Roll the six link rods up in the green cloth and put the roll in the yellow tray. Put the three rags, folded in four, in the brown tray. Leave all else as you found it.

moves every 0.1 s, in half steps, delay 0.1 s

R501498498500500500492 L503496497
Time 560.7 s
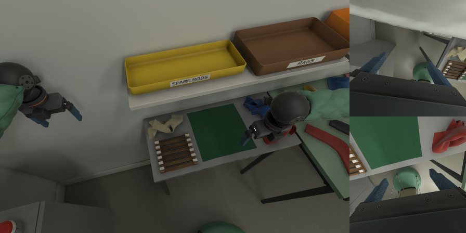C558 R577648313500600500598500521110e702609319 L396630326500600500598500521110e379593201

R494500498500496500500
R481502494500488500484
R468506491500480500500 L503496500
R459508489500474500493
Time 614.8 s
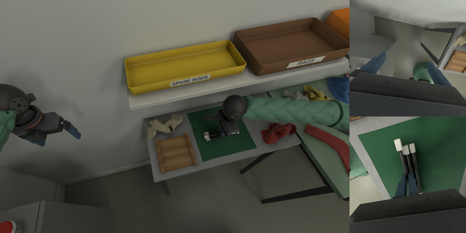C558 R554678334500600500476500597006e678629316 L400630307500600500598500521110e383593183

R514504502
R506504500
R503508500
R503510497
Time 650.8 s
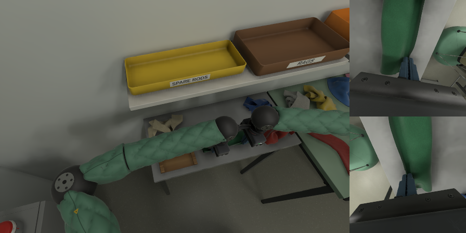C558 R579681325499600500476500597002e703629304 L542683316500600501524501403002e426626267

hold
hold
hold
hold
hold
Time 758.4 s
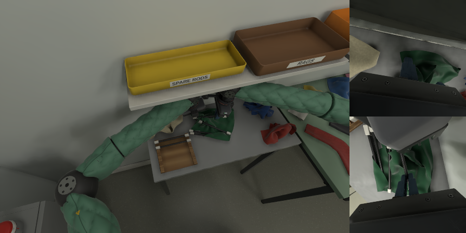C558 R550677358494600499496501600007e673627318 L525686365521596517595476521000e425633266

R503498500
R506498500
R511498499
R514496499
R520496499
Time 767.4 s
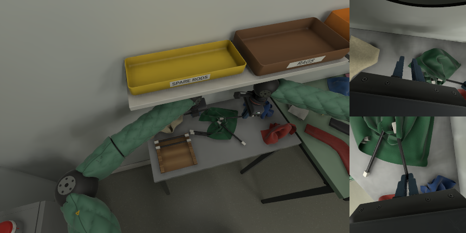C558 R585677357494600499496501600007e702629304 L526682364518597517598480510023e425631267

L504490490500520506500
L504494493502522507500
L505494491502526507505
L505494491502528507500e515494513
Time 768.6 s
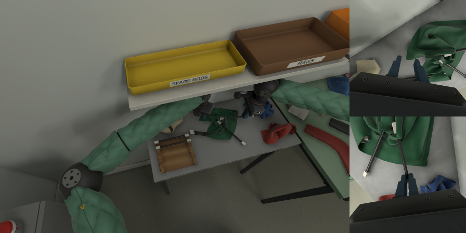C558 R585677358494600499496501600007e702628304 L531679360511599509584496446039e430627271

L508496494501540508503
L510496495502540507500e519498514
L510496495500540506500
L507496495499536507500
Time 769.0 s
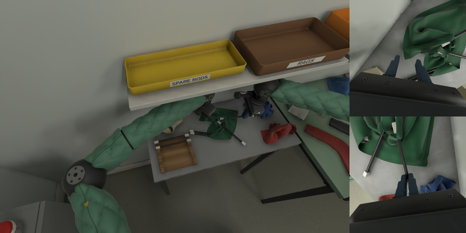C558 R585677357494600499496501600007e702628304 L532679359508599507568500427042e432626272

L508496497499536507505
L510496498500534506500
L510494498500532506503
L508496497500530506500
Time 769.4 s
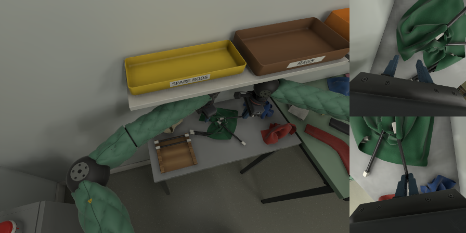C558 R585677358494600499496501600007e702628304 L535679359505600505544503410050e436625275

L507496498499528504500e519498514
Re489506506 L507500504499526504500
Re492510506 L509502508497526503500e527504518
L508514512496524505500
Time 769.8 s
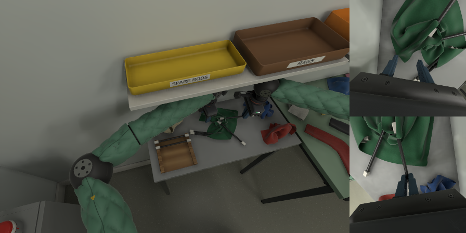C558 R585676358494600499496501600007e702627304 L536678359502600504527503404050e438623276

L508506518497522503500
L505514512497516503500
L503514508496512502500
L500512506
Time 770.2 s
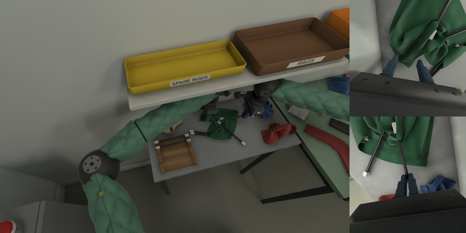C558 R585677358494600499496501600007e702628304 L538682363500600501511501401050e443625279

L499512502500502500500
L498512499
L498512496
L500510497
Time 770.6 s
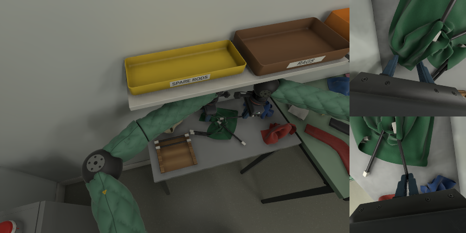C558 R585677357494600499496501600007e702628304 L538685364500600500509500400050e443626280

L500506497
hold
hold
L498500499500500500490
L498500499500500500490
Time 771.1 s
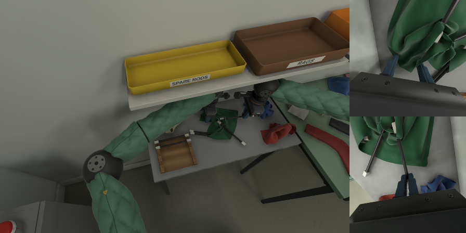C558 R585677357494600499496501600007e702628304 L538687363500600500509500400050e443627280

L498500499500500500490
hold
L498500496500500500490
L498500496500500500490
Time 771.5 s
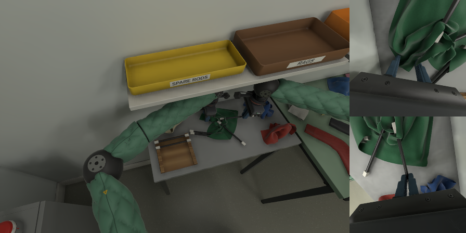C558 R585677357494600499496501600007e702628304 L538687364500600500509500400040e444627280

L498500499500500500503
L498500499500500500492
hold
L498500496500500500490
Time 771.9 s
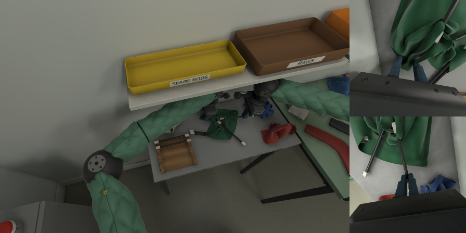C558 R585677357494600499496501600007e702628304 L538687364500600500509500400022e443627280

hold
L498500499500500500504
L498500499500500500492
hold
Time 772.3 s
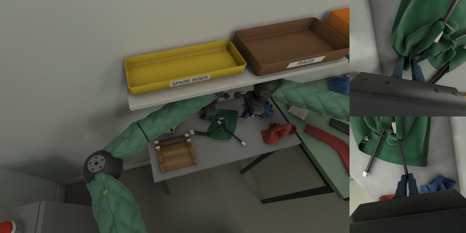C558 R585677357494600499496501600007e702628304 L538687364500600500509500400020e443627280

L500500497500500500490
hold
L498500499500500500495
hold
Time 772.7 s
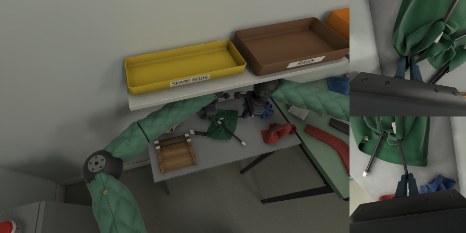C558 R585677357494600499496501600007e702628304 L538687363500600500509500400013e444627280

hold
L498500496500500500503
L498500496500500500495
hold
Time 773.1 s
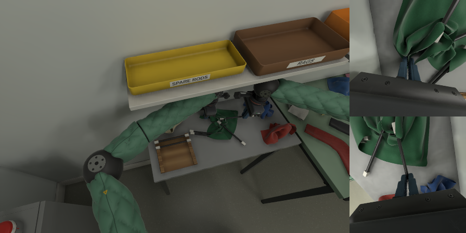C558 R585677357494600499496501600007e702628304 L538687363500600500509500400007e443627280

hold
hold
hold
hold
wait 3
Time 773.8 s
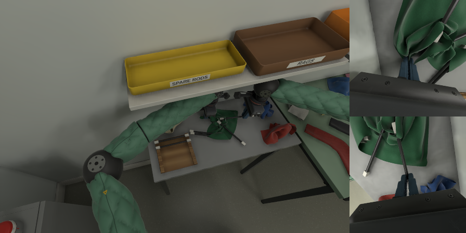C558 R585677357494600499496501600007e702628304 L538687363500600500509500400002e443627280

hold
hold
L498494496
L498490493
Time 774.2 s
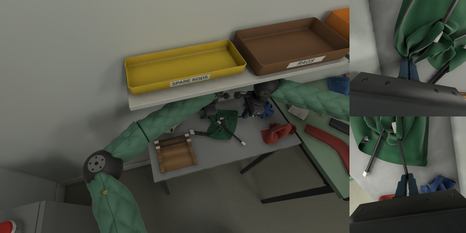C558 R585677357494600499496501600007e702628304 L538687363500600500509500400002e443627280

L498486493
L497484492
L495486490
L494490492
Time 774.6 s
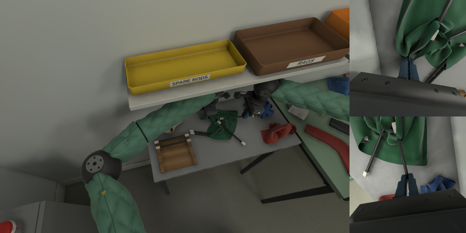C558 R585677357494600499496501600007e702628304 L538684362500600500509500400002e443627279

L492492491
L491492489
L488492490e496502499
L488492490e497500497
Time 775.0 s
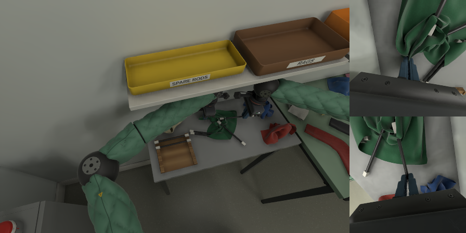C558 R585677357494600499496501600007e702628304 L536683361500600500509500400002e441626278

L488494490e498500499
L488498490
L488494492
L488490492
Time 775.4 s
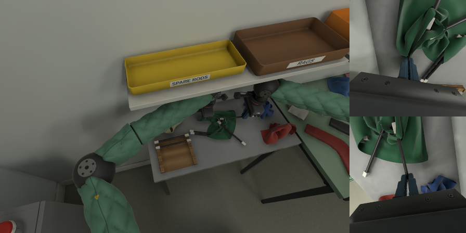C558 R585677358494600499496501600007e702629304 L534683359500600500509500400002e438625276

L489496491
L492496493
hold
hold
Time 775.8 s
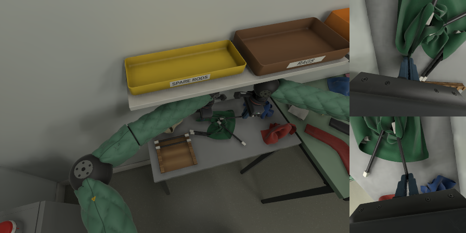C558 R584677357494600499496501600007e702629304 L533682358500600500509500400002e437625275

hold
hold
hold
hold
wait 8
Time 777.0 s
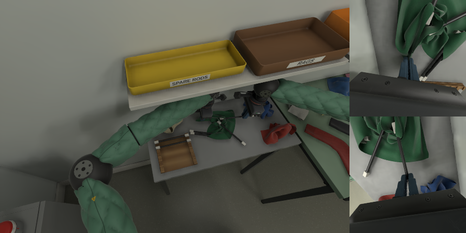C558 R585677357494600499496501600007e702629304 L533682358500600500509500400002e437625275

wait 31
L494498498
hold
L491496498
L491496498
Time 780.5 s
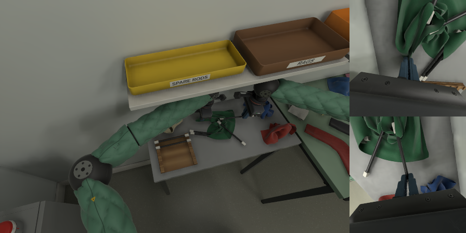C558 R584677357494600499496501600007e702629304 L532682358500600500509500400002e436625275

L489496498
L489498498
L486498498
L486498498
